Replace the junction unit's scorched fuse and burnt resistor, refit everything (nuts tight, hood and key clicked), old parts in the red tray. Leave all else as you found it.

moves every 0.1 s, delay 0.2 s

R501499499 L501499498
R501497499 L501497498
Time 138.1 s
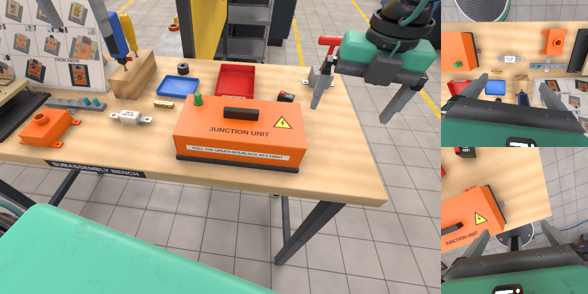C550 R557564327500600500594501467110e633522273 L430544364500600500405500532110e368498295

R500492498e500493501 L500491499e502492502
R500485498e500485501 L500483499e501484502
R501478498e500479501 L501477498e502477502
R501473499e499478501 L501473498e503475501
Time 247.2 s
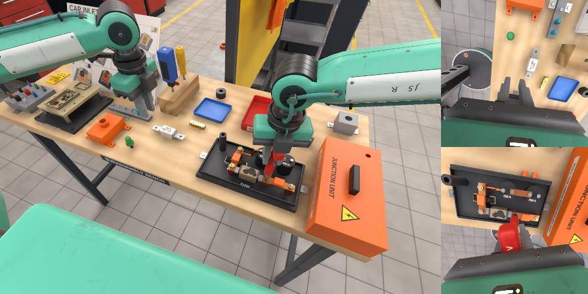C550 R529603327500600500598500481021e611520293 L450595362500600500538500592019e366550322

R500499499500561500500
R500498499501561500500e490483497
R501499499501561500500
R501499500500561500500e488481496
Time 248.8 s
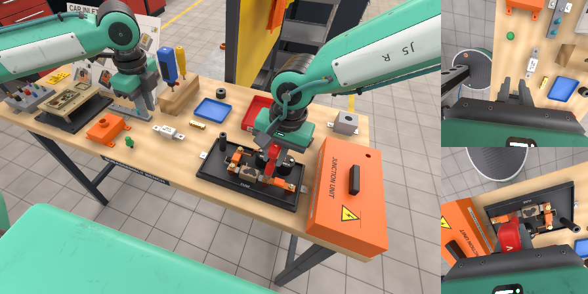C550 R530603328499600500418499557021e586487283 L450595362500600500538500592019e366550322

R501498497500556500500
R501501498500536500500
R501504499
R501506499
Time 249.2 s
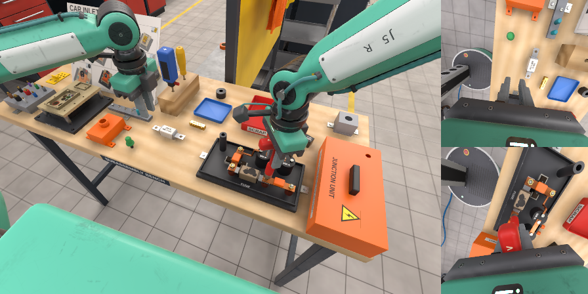C550 R530603327500600501490499600021e570479279 L450595362500600500538500592019e367550322

R501506499
R501503498500500500500
hold
hold
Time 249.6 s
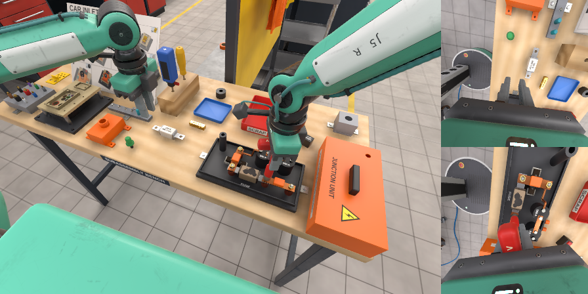C550 R530606327500600500502500600021e567479280 L450595362500600500538500592019e367550322

hold
R500499499500475501500
R500499500500451501500
R500499500500440501500
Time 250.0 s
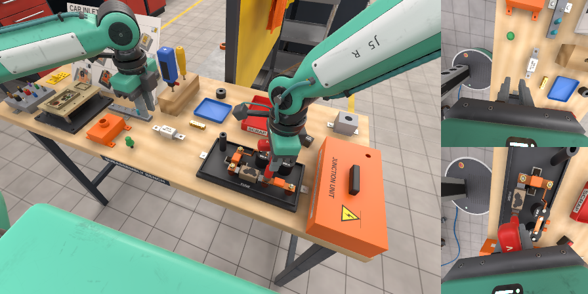C550 R530606327500600500503500600021e567479280 L450595362500600500538500592019e367550322

R500499500500439501500
R499499499500439501500
R499499499500440501500
R499499499500440501500
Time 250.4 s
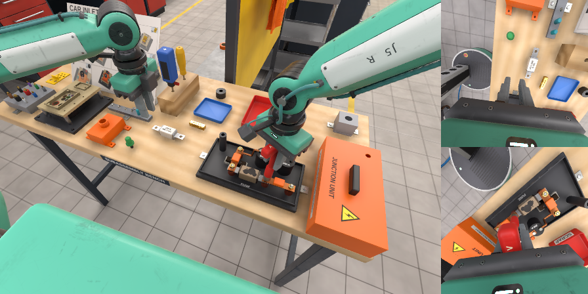C550 R530606328500600500431500572021e580486284 L450595362500600500538500592019e367550322

R499499498500439501500
R499499498500439501500
R499499498500439501500e522525508
R499499498499440501500
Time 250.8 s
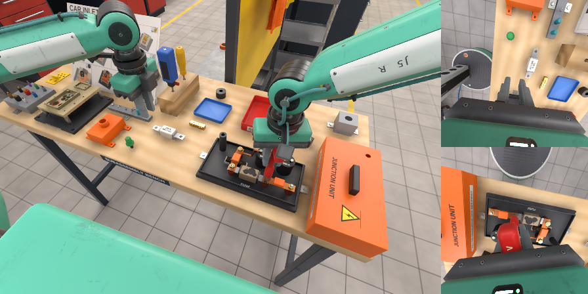C550 R530606328500600500400500492021e593496288 L450595362500600500538500592019e366550322

R499499498499440501500e516523507
R500499497499439501500
R500499497500439501500
R500499497500439501500e513520504
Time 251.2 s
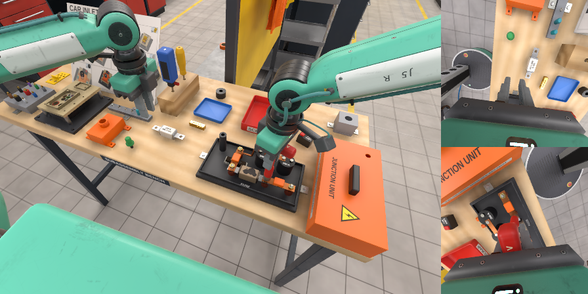C550 R529606328500600500453500412021e603507291 L450595362500600500538500592019e366550322

R501499497500439500500
R501499498500440500500
R501499498499440500500e509518504
R501499498499439500500
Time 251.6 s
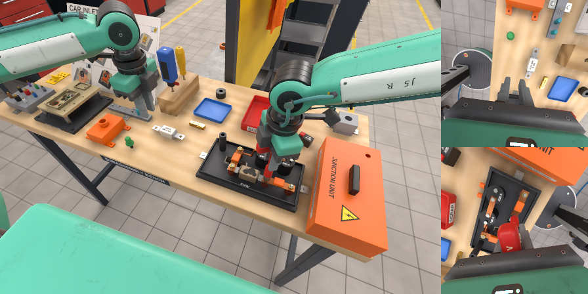C550 R529606327500600501539501408021e608515292 L450595362500600500538500592019e366550322

R501499498500439500500e508515502
R501499498500439501500
R501499499500439501500e506514502
R501499499500439501500
